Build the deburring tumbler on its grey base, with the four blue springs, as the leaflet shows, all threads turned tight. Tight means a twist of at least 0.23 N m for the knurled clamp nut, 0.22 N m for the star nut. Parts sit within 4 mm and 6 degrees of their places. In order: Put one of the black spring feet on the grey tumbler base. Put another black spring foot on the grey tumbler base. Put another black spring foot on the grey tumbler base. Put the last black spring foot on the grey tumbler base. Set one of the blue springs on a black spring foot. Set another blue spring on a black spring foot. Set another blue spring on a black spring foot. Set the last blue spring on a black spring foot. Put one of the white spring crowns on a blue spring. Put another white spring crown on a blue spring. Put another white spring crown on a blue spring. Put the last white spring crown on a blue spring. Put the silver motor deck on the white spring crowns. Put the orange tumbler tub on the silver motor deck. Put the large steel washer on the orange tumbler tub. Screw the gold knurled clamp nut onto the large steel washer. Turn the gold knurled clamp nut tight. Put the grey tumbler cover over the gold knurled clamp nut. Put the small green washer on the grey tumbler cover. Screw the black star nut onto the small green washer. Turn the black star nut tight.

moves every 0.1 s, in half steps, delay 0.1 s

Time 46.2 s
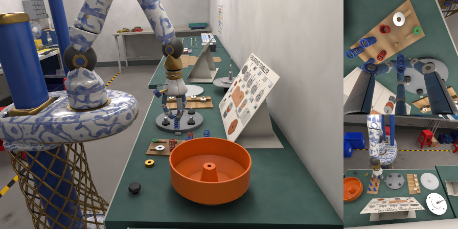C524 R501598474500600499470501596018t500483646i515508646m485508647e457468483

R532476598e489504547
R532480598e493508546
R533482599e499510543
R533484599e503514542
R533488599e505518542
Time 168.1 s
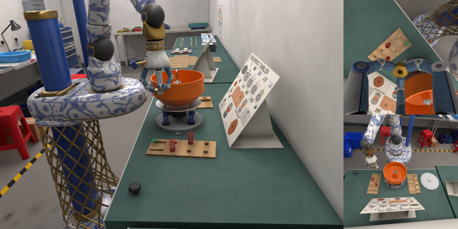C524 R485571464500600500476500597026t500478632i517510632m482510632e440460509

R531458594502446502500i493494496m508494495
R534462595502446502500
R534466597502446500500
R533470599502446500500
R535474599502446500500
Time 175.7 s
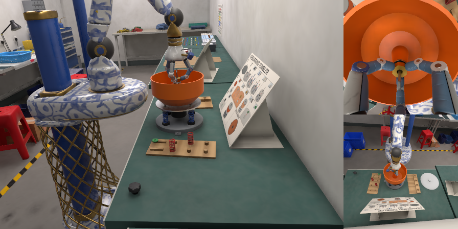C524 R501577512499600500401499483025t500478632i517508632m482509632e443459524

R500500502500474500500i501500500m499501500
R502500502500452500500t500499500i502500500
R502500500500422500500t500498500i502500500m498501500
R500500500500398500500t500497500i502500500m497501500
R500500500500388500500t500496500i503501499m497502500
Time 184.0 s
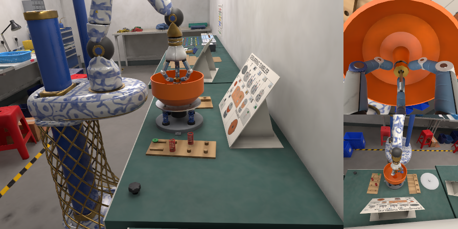C524 R502577513500600500505500400037t500473632i523513632m478514632e442459522

R500500500500388500500
R500500500500386500500
R500498500500386500500
R500498498500386500500
R500500498500386500500
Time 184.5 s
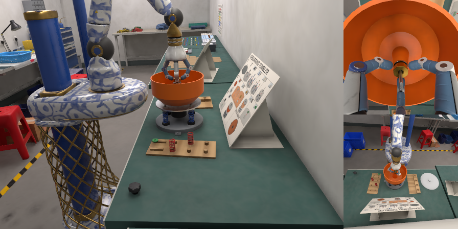C524 R502577513501600500590499456037t500473632i523513632m477514633e442459521

R500500500500386500500
R500500500498386500500
R500500500498386500500
R500500500500386502500
R500500500500386502500
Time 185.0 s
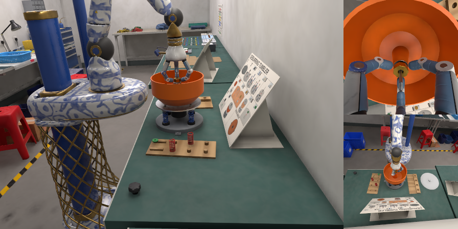C524 R502577512501600500581499559037t500473632i523513632m477514633e442459520

R500500500500386500500
R500500500500386500500
R500498500500386500500
R500500500500388500500
R500500498500386500500
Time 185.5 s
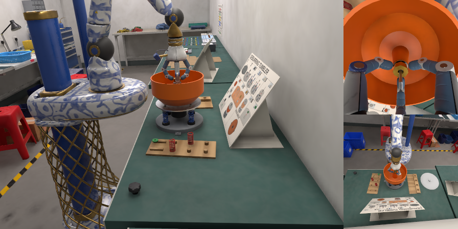C524 R502577512500600500487499599037t500473632i523513632m477514633e442459519

R500500498500390500500
R500500500500406500500
R500500500500428500500
R500500500500460500500
hold
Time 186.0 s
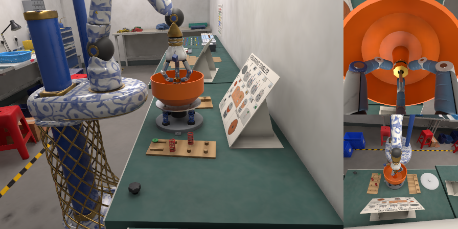C524 R502577512500600500413500550037t500473632i523513632m477514633e442459518

hold
R500498500500504500500t500503500i498499500m503498499
R500498500500508500500t500505500i496498500m505497499
R500500500500508500500t500505500m504497500
R500500500500510500500t500504500i496498500m504497500
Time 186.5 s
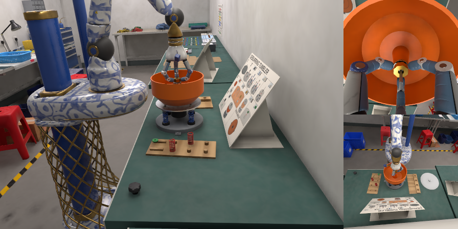C524 R502577512500600500412500547033t500476632i521513632m479512632e442459518

R500500500500518500500t500503500i496498500m499500500
R500500500500532500500t500498500i501500500m501500500
R500500500500566500500t500502498i495497497m506496496
R498500500500598500500t500506496i491495494m511493493
R498500500500612500500t500508495i489494493m511493493
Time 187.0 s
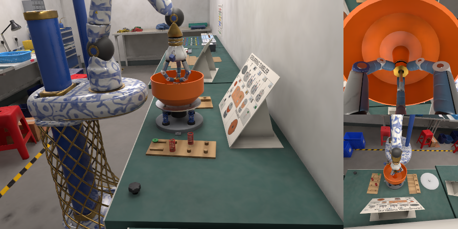C524 R502577512500600500430500571028t500478632i519511632m481511632e442459518

R500498500500614500500t500509495i488495493m512493493
R500498500500616500500t500509495i487494492m513493492
R500498500500616500500
R500498500500614500500m513492492
R500498500500614500500
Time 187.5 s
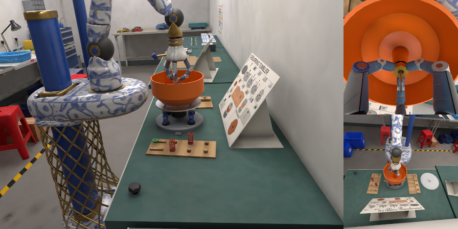C524 R502577512500600501530499596026t500479632i518510632m482510632e442459519

R500498500500614500500
R500498500500616500500
R500500500500616500500
R500500500500614500500
R500498500500614500500
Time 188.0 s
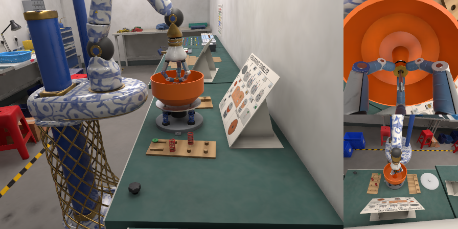C524 R502577512500600501598500519026t500479632i518509632m482510632e442459520

R500498500500616500500
R500500500500616500500
R500500500500616500500
R500498500500614500500
R500498500500614500500
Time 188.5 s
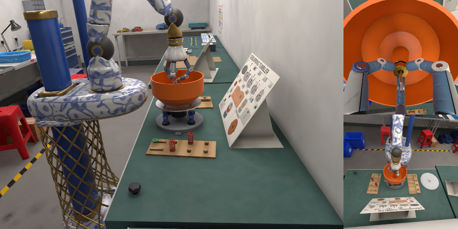C524 R502577512500600500562500422026t500479632i519509632m483510632e443459522

R500500500500616500500
R500500500500614500500
R500498500500616500500i486495491m512491491
R500500500500616500500
R500500500500614500500
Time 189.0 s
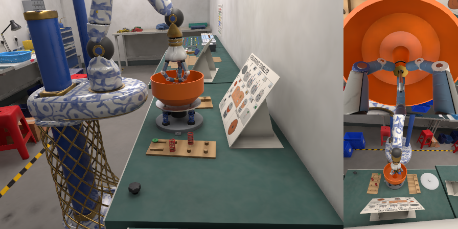C524 R502578512500600500460500408025t500479632i518509632m482510632e443459523

R500498500500612500500
R500498500500594500500
R500500500500570500500
R500500500500540500500
Rt500507496i488496493m510492493
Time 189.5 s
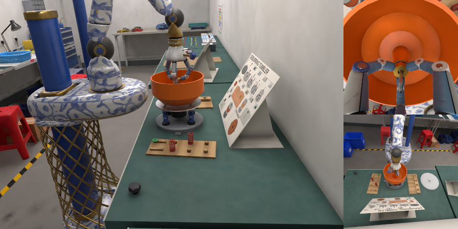C524 R502578512499600500403499476026t500479632i518510632m482510632e443459524

Rt500506497i490497495m508494495
hold
Rt500504497i493498496m506495496
R500498500500498500500t500501499i497499499m502498499
R500498500500490500500t500499500i501500500m500501500
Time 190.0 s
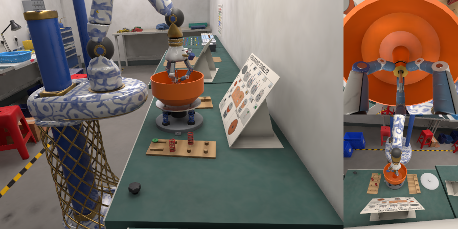C524 R502578512499600500402499482026t500478632i518510632m482510632e443459524

R500500500500472498500t500499500m499501500
R500500500500452498500t500498500i502501500m499501500
R500500500500424500500t500498500i502501500m498501500
R500500500500400500500t500497500i504502500m497502500
R500500500500388500500
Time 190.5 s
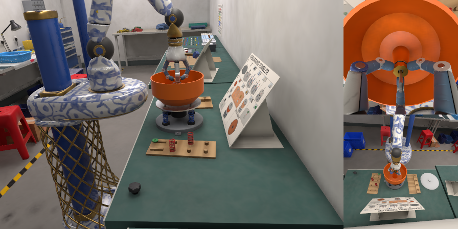C524 R502578512500600500421500439032t500476632i521512632m479511633e443459523

R500498498500386500500t500498500i502501500
R500498498500388500500m499501500
R500500500500388500500
R500500500500386500500
R500500500500386500500
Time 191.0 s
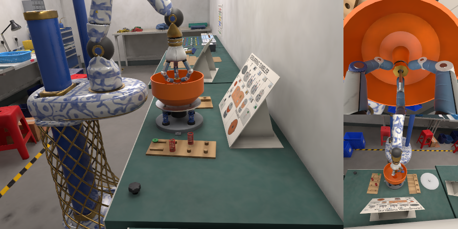C524 R502578512500600500515500401037t500473632i523513632m477513633e443459522

R500500500500388500500
R500500500500386500500
R500498500500386500500m500501500
R500498500500386500500t500500501
R500500500500386500500
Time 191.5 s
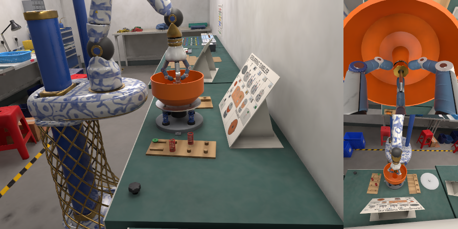C524 R502577512501600500594499466037t500473632i523513632m477513633e442459521

R500500500500388502500i500501500
R498500500500386502500
R500500500500386500500
R500500500500388500500
R500500500500388500500
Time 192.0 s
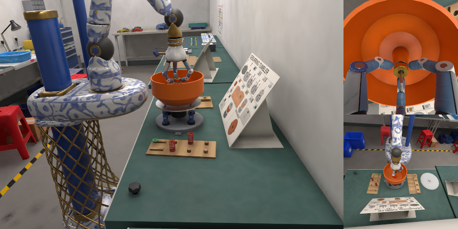C524 R502578512500600501575500567037t500473633i523514632m477514633e442459520

R500500500500386500500
R500500500500386500500
R500498500500386500500
R500498500500386500500
R500500500500388500500
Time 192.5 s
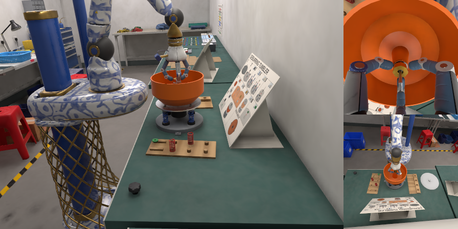C524 R502577512500600501477499597037t500473633i523514632m477514633e442459519

R500500500500392500500
R500500500500406500500
R498500500500428500500
R498500498500460500500
hold
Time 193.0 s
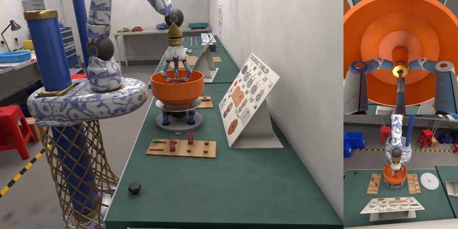C524 R502578513499600500412499548037t500473633i523514632m477514633e442459518

hold
hold
R500500500500504500500t500505500i496497500m504497500
R500500500500506500500
R500500500500508500500t500505500m504497500
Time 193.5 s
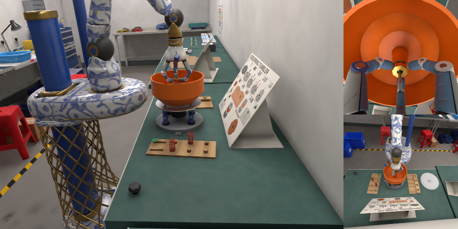C524 R502578512499600500412499547033t500476633i521512632m479513633e442459518

R500500500500510500500t500499499i496498500m505497499
R500500500500518500500t500498499i496498500m500500499
R500500500500532500500i496498500
R500498500500566500500t500503499i497499498m504498498
R500498500500598500500t500506497i493497495m509495495
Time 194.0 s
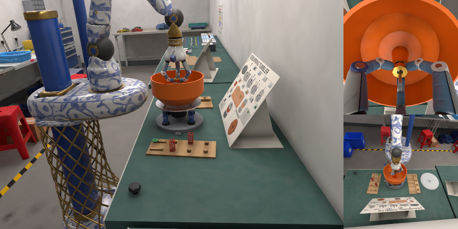C524 R502578512499600500425499566029t500475632i518509633m480512632e442459518

R500500502500612500500t500509496i489495493m513492493
R500500500500614500500t500508496i488494492m513491492
R500498500500614500500t500509496i486494491m514491491
R500500498500616500500
R500500498500616500500t500509495
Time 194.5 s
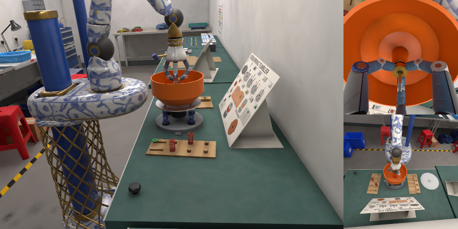C524 R502578513500600501519500598025t500478632i518508632m483511632e442459519

R500500498500614500500
R500500498500614500500
R500500498500614500500
R500500498500614500500
R498500498500616500500
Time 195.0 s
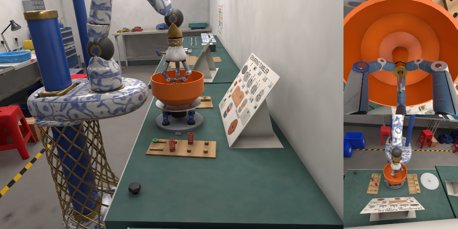C524 R502578513500600500596500530025t500479632i518509632m483512632e442459520

R498500498500616500500
R498500498500614500500
R496500499500614500500
R496500499500616500500
R496500499500614500500
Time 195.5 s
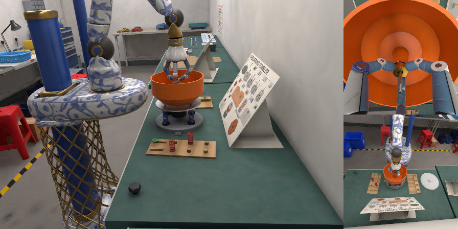C524 R502578513500600500571500429025t500479632i518509632m483512632e443459521

R496500499500614500500
R496500499500614500500
R496500501500616500500i485495490m513490490
R496500501500616500500
R496500501500614500500
